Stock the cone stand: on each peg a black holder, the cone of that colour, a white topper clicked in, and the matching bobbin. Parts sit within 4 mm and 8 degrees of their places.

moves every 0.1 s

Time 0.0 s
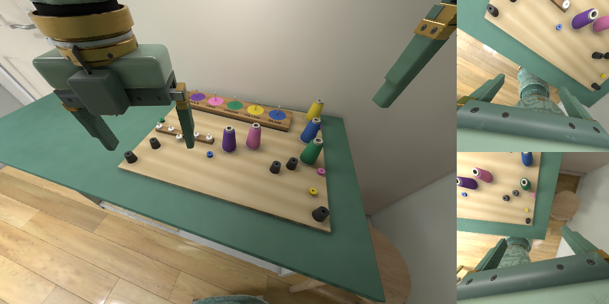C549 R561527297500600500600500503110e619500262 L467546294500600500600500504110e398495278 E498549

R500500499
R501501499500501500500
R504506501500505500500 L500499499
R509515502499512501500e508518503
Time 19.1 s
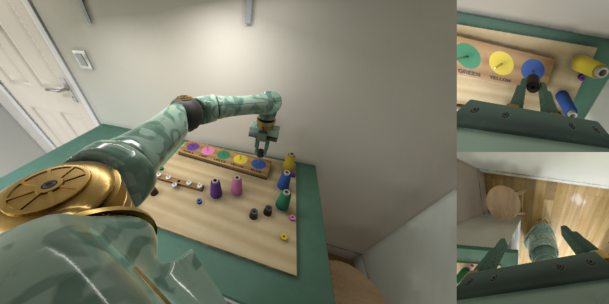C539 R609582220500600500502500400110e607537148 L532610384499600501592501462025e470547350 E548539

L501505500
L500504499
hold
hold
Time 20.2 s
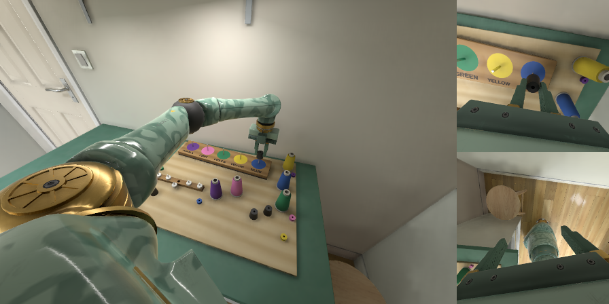C539 R609582220499600500502500400110e607537148 L532613385499600501592501462025e470548350 E548539

L500506500
L500510500
L500514500
L500517500
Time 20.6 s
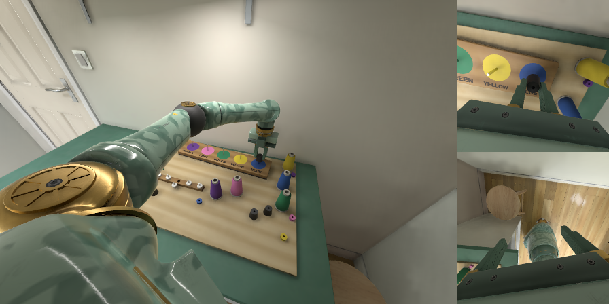C539 R609582220499600500502500400110e607537148 L532618385499600501592501462025e471551349 E548539

L500516500
L500513499
L500509499
hold
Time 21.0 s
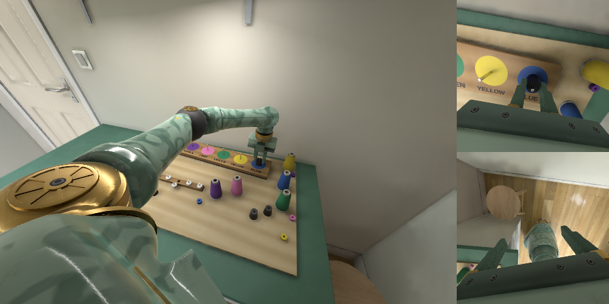C539 R609582220500600500502500400110e607537148 L532623385499600501592501462025e472554349 E548539

hold
hold
L500500500500500500514
hold
hold
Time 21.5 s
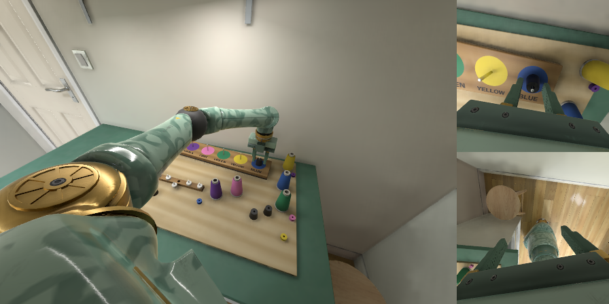C539 R609582220499600500502500400110e607537148 L532623385499600501592501462039e472554349 E548539

L499500500
L499496500
L499489499
L500480494
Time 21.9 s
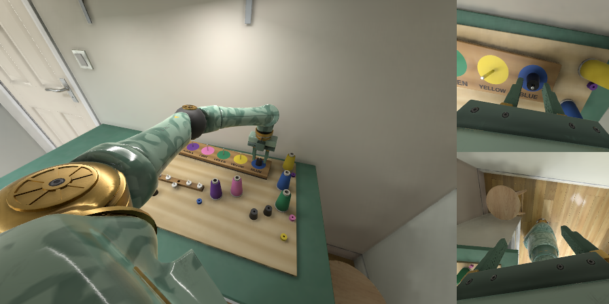C539 R609582220499600500502500400110e607537148 L532620384499600501592501462039e471553349 E548539

L500471484
L499469472
L499474462
L500482455499500500500
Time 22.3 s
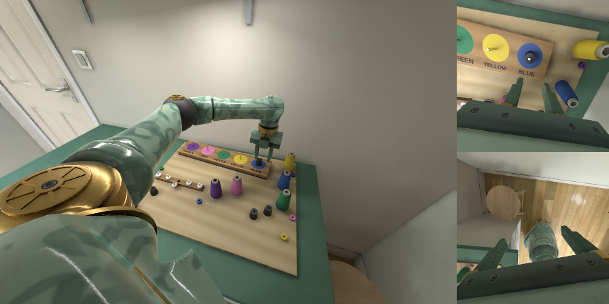C539 R609582220499600500502500400110e607537148 L532609371500600502592501462039e465547351 E548539

L500488452
L500491451
L500494450
L499496451499500500500
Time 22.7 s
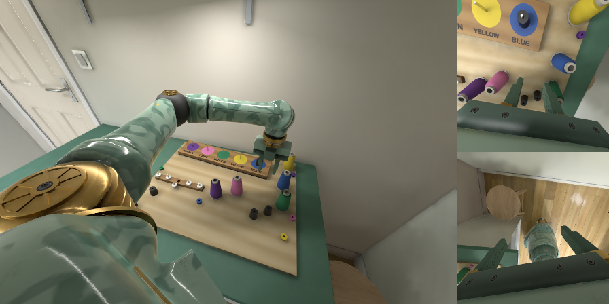C539 R609582220499600500502500400110e607537148 L532605350500600501592500462039e461544351 E548539

L499498450
L500504452
L501515457
L501527467
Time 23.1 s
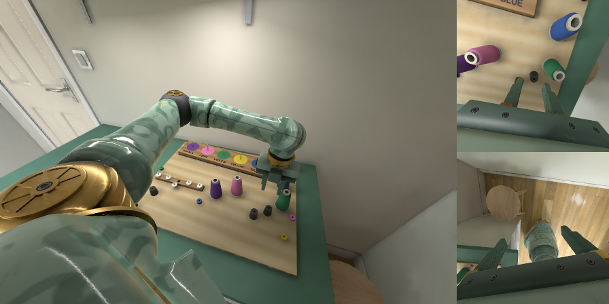C539 R609582220499600500502500400110e607537148 L532608333500600501592500462039e464544351 E548539

L500536481
L499535492
L499526497
L500514499
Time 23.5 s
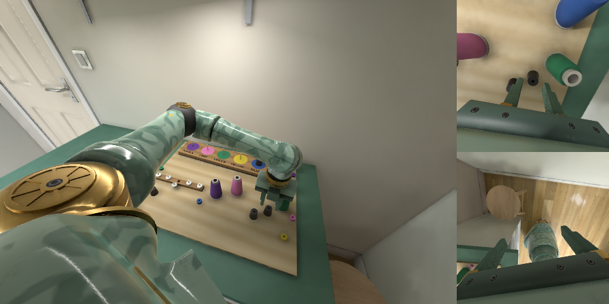C539 R609582220500600500502500400110e607537148 L532622327500600500592500462039e466551350 E548539

L500505499
hold
hold
hold
L500505500500500500494
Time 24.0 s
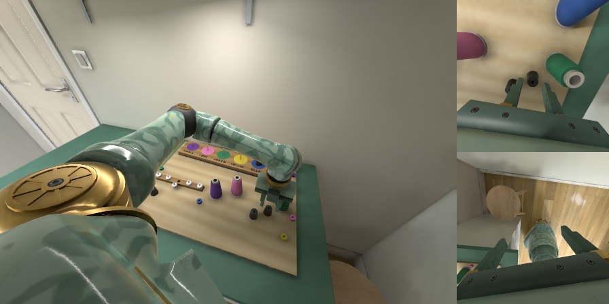C539 R609582220500600500502500400110e607537148 L532623327500600500592500462039e466552350 E548539

L499511500
L499513500
L500512500
L500507500
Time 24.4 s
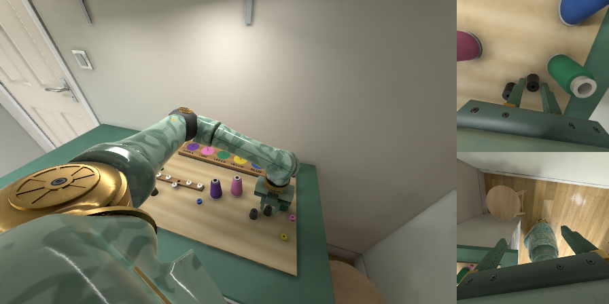C539 R609582220499600500502500400110e607537148 L532628327500600500592500462033e466555349 E548539

hold
hold
L499500499500499500467
hold
hold
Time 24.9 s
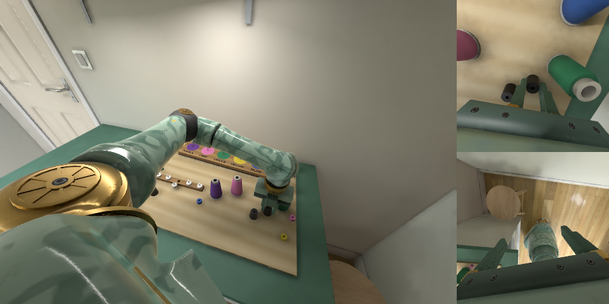C539 R609582220499600500502500400110e607537148 L532629327500600500593500463026e466555349 E548539

L500499500
L500498500
L500493500
L500485501500501500500
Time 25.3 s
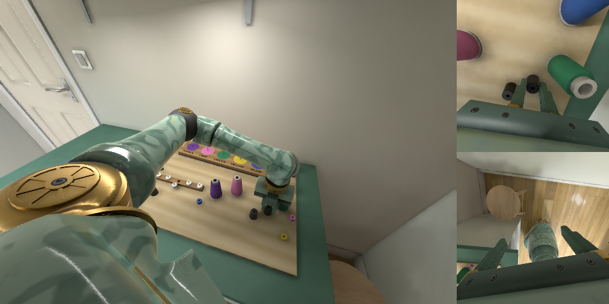C539 R609582220499600500502500400110e607537148 L532627327500600500593500462025e466555349 E548539

L497473508
L494465516
L491465527
L488471536500500500500
